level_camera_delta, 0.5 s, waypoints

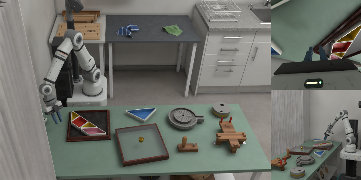R -446 1334 1385, 31 91 -29, 68 1 73, 22. Base. Camera 1419, 2 61 79, 100 -3 0

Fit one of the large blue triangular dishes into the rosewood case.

R377510331500512500500 B500500500
